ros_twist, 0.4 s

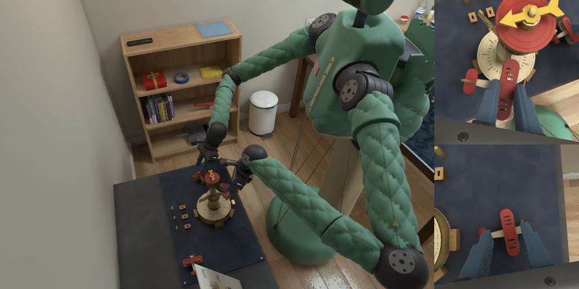R 669 152 85, 41 21 -89, 45 -89 0, 37. L 535 352 200, 39 -10 -91, -25 -97 0, 19. Camera 564 1054 1136, 2 -71 -71, -100 1 -3

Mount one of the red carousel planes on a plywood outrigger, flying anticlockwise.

right_twist: {linear: {x: -0.001, y: 0.000, z: 0.001}, angular: {x: 0.00, y: 0.00, z: 0.00}}
right_gripper: {position: 0.037}
left_twist: {linear: {x: 0.001, y: -0.001, z: -0.022}, angular: {x: 0.00, y: 0.00, z: 0.00}}
left_gripper: {position: 0.000}
